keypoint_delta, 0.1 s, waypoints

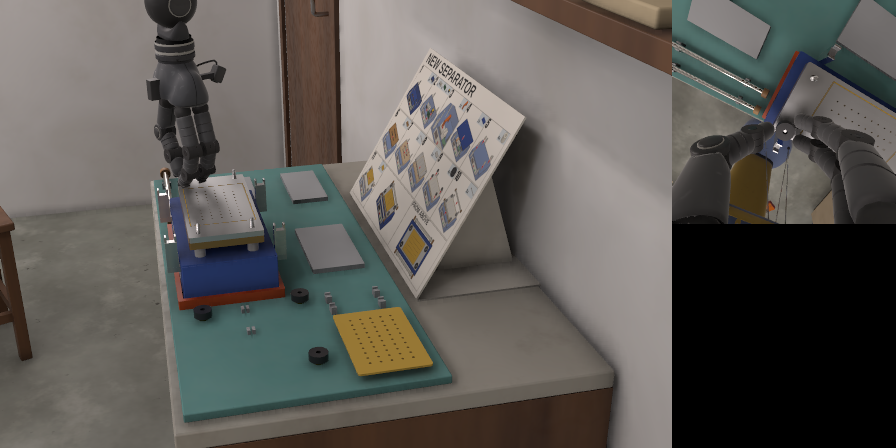R -251 515 1383, 0 100 0, 61 0 -79, 24, tips 0 -24 176, 15 22 178, -15 23 178. Base. Camera 650, -1 41 91, 100 2 0

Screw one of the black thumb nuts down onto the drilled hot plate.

R499499500483500486516500512t500500500i500501500m500501501
